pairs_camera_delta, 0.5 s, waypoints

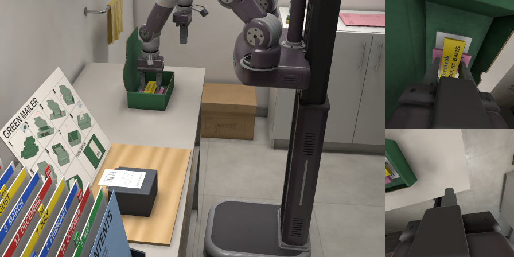R -38 -367 2205, -3 88 48, 20 -46 86, 0. L -161 -159 2037, -2 88 48, 99 7 -9, 49. Base. Camera 881, 2 -88 -48

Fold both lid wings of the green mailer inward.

R: position x=-6 y=+6 z=-11 rotation rx=+0.2 ry=-1.5 rz=+0.0 | L: position x=+9 y=-40 z=-29 rotation rx=+0.9 ry=-5.6 rz=+0.3 | base forward=+0 left=+0 turn_left=+0.0
